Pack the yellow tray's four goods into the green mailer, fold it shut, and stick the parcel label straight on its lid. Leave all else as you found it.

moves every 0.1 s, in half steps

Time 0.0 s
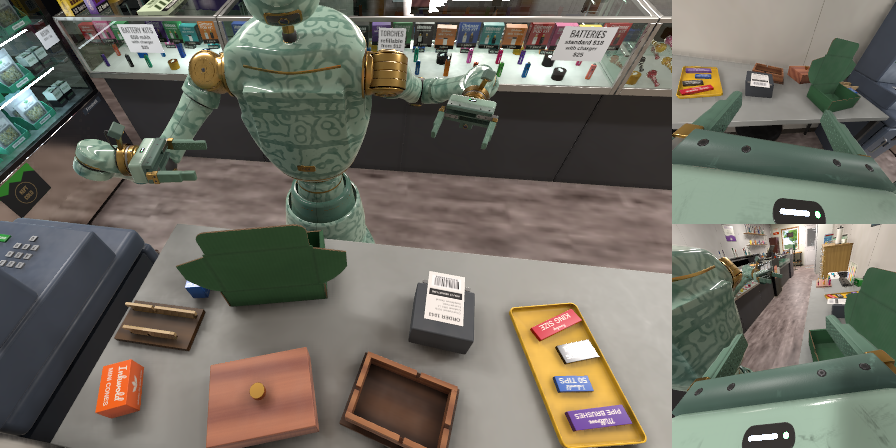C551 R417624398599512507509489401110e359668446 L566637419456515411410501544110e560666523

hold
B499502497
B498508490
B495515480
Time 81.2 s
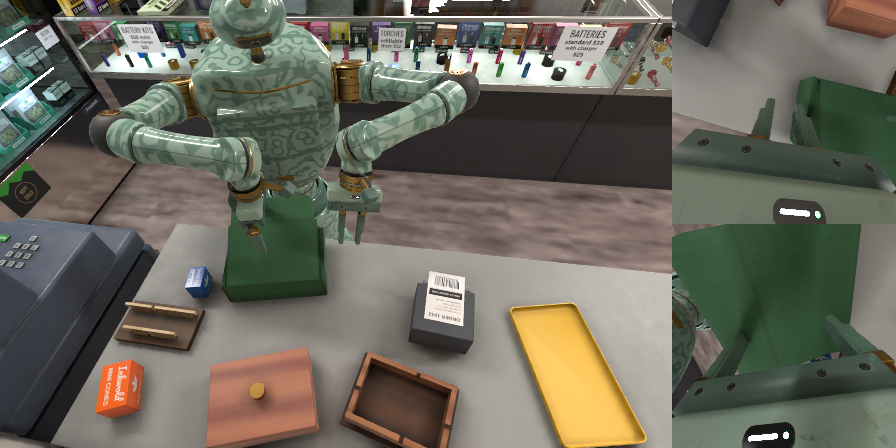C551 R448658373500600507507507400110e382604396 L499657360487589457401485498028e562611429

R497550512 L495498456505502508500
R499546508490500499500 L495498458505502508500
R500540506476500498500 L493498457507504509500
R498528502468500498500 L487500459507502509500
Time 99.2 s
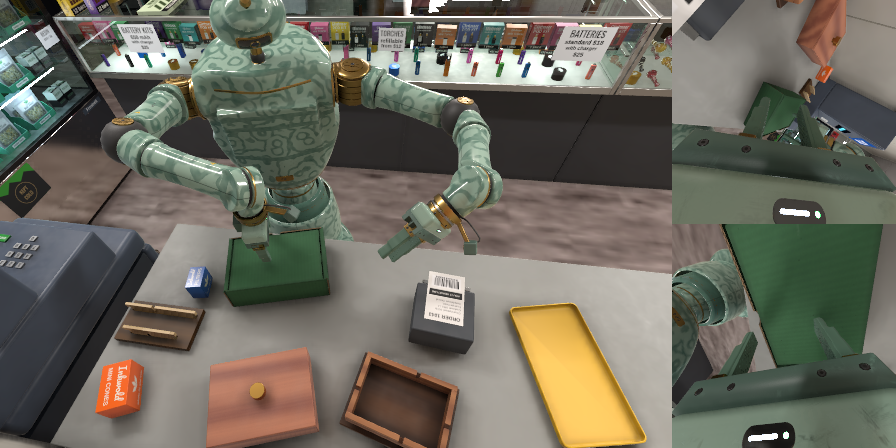C551 R448665369501599515509515402065e386607395 L521652349424557470453419466039e569631435

R476452466492502473460 L599514515502484528500
R467460456494502468460 L597520511502482526500
R463466449494502464460 L600524509500482526500
R465466450494502464500 L595524511500484526500
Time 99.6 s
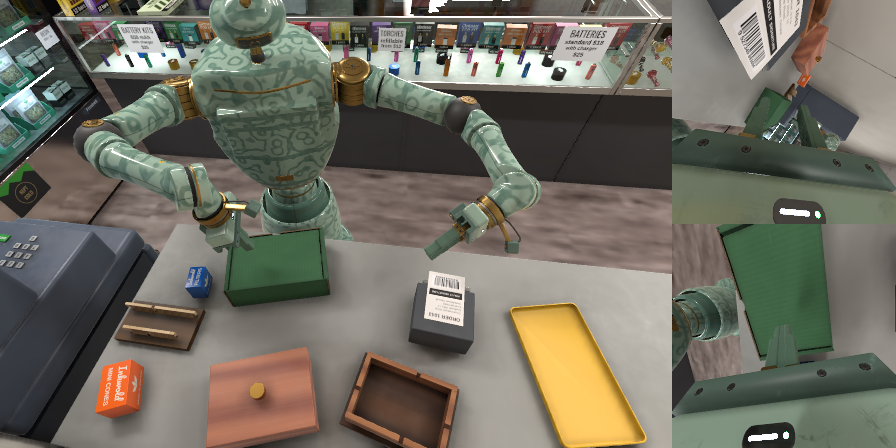C551 R441656359526596510510508401000e371608396 L543656352418540460476411461039e574637444

R469470454496500468500 L588524508500486522500
R476478464498500476500 L568518505501488516500
R485486479497502484500 L540510505501494510500
R493492491499502492500 L518504503500498506500
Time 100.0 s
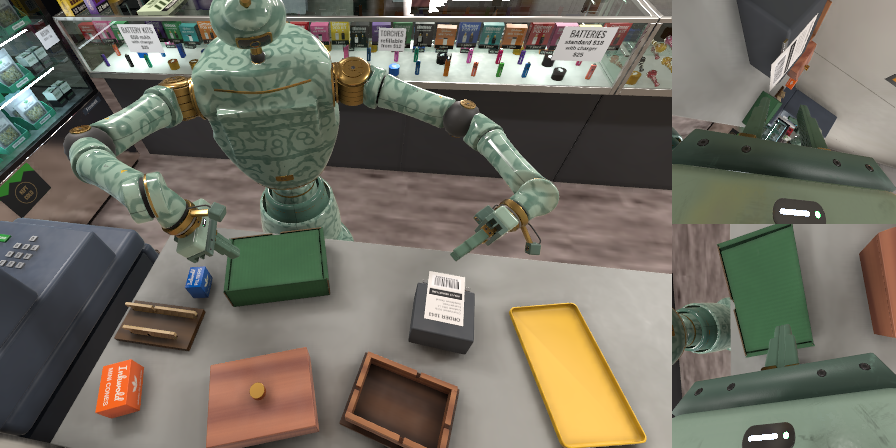C551 R437652352542591507510504401000e362612397 L556660353417531454489409459039e574640445

hold
hold
hold
R498498502
hold
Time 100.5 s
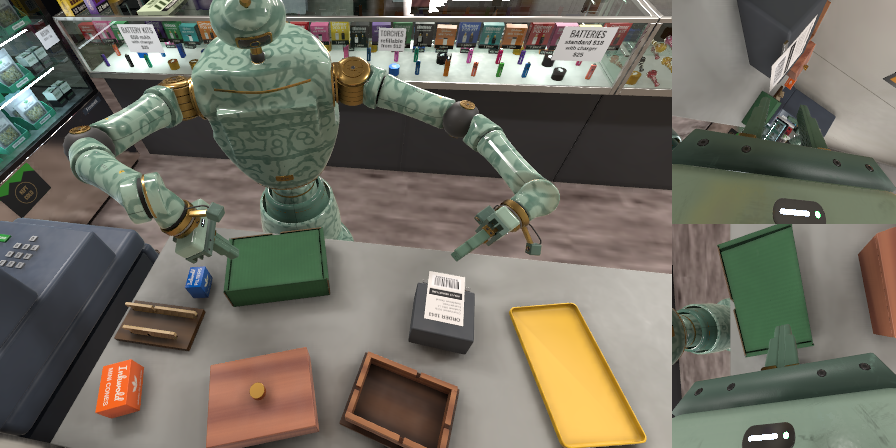C551 R436652352542591508510504401000e362612397 L556660353417530454489409460039e574640445

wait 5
L498498500
hold
hold
hold
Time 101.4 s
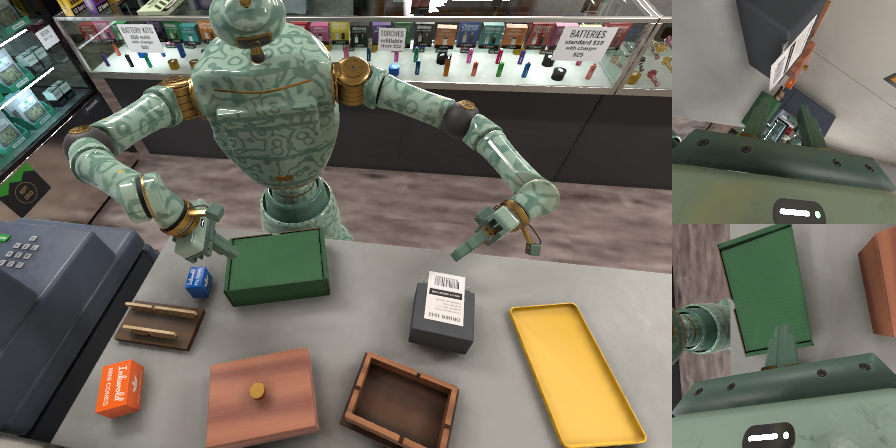C551 R436652352542591508510504401000e362612397 L556660353417530454489409460039e574640445

L496504500e500496502
L492510497498500500500
L488518493494500502500
L483528489490498503500
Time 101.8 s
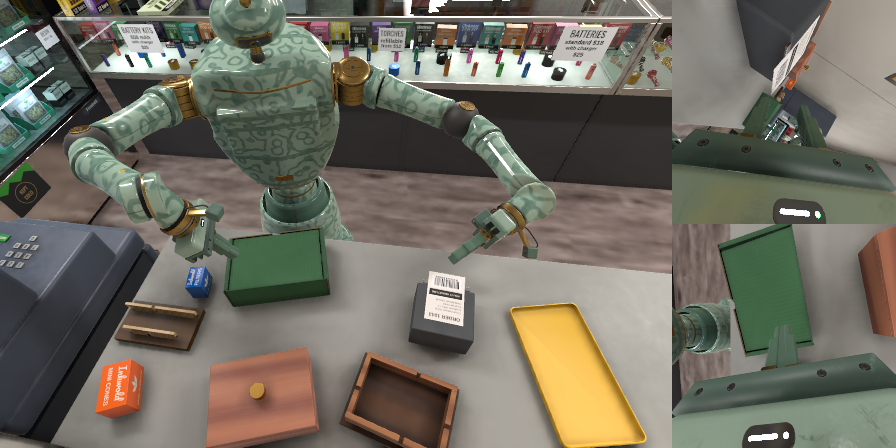C551 R436652352542591508510504401000e362612397 L555662352417530454489409461039e573641444

L479532485490498503500
L477532484490500503500
L479522483492500501500
L481508481494500502500
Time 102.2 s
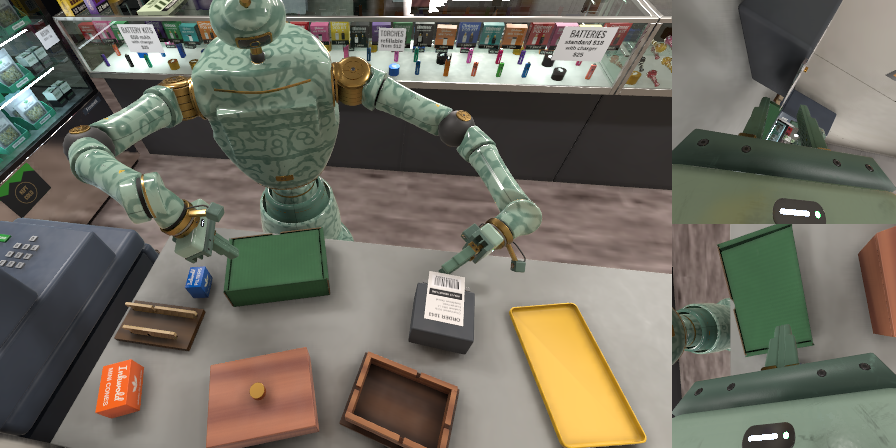C551 R436652352542591508510504401000e362612397 L550669348416524451491406468039e571646442

L483498479
L485498481
L489498489498500500500
hold
